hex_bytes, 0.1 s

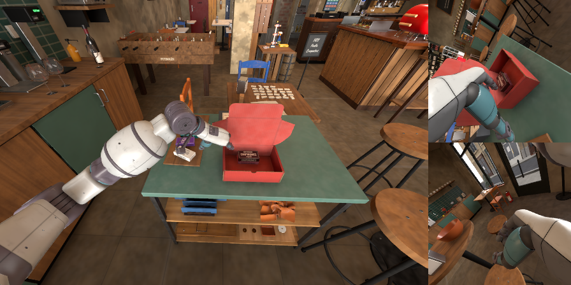R 652 213 79, 76 50 42, 39 17 -91, 30, tips 21 33 153, 30 83 155, 6 83 154. L 13 486 501, 1 89 46, -100 0 1, 79, tips 22 10 153, 22 -124 155, 9 -54 93. Head 15 42. Camera 1404, 0 68 74, 100 0 0

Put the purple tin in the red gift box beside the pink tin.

7FF7FC800801800800C018008008008008008008008008007E492B80F80B8087EE562800800800800800800800800800800800
